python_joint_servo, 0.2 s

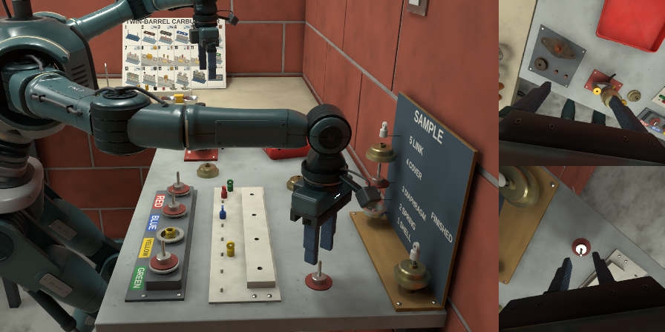R joints 91 64 -92 47 -88 89 -142, 486 -606 66, 1 1 -100, -82 -57 -2, 39. L joints 109 31 -91 92 -73 98 -118, 466 120 205, 0 0 -100, 0 -100 0, 110. Torso joints 340. Base. Camera 186 -1189 504, 27 87 -41, 96 -29 0
right.servo_j([1.586, 1.120, -1.602, 0.815, -1.540, 1.554, -2.486])
right.gripper.move(0.039)
left.servo_j([1.909, 0.545, -1.594, 1.611, -1.275, 1.710, -2.056])
left.gripper.move(0.110)
torso.move(0.340)
base.move(0.000, 0.000, 0.000)

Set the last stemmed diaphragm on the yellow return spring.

right.servo_j([1.585, 1.099, -1.602, 0.778, -1.542, 1.553, -2.497])
